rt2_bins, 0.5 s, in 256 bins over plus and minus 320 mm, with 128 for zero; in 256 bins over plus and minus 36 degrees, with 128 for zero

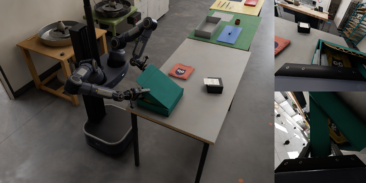R 497 -126 143, 51 81 -28, -49 1 -87, 60. L 484 110 140, 95 2 -31, 8 -98 17, 3. Base. Camera 1094 -1230 1221, -40 65 -65, 87 49 -4

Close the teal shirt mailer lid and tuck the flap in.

0 128 128 128 128 128 128 122 128 128 128 129 128 127 186 128 128 128
